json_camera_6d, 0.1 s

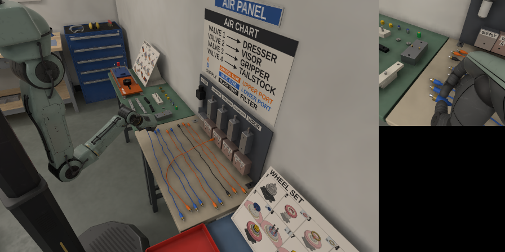R -256 16 1334, -24 52 82, 86 -28 43, 0, tips 23 41 128, 25 68 131, 8 53 78, -14 51 69. Base. Camera 889, 1 -80 -60
{"arm": {"position": [-0.256, 0.016, 1.334], "rotation": [-0.449, -0.810, 0.378, 0.861, -0.278, 0.426], "gripper": 0.000, "thumb": [0.023, 0.041, 0.128], "index": [0.025, 0.068, 0.131], "middle": [0.008, 0.053, 0.078], "ring": [-0.014, 0.051, 0.069]}, "base": [0.000, 0.000, 0.000]}

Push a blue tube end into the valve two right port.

{"arm": {"position": [-0.239, -0.004, 1.313], "rotation": [-0.319, -0.848, 0.423, 0.925, -0.183, 0.332], "gripper": 0.000, "thumb": [0.023, 0.047, 0.126], "index": [0.025, 0.062, 0.128], "middle": [0.008, 0.054, 0.076], "ring": [-0.014, 0.051, 0.068]}, "base": [0.000, 0.000, 0.000]}
